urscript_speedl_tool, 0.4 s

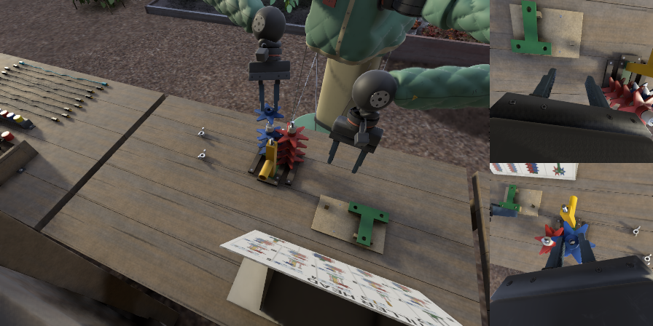R 42 480 575, -2 83 -56, -100 0 3, 27. L 235 561 424, -13 97 -21, -85 0 53, 56. Camera 698, -5 79 61, 100 6 0

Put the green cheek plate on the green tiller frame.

speedl(in_tool([-0.023, -0.011, 0.011, 0.01, 0.00, -0.04]), a=5) # right
rq_move(255) # right
speedl(in_tool([0.079, -0.175, 0.094, 0.03, -0.38, -0.22]), a=5) # left
rq_move(124) # left
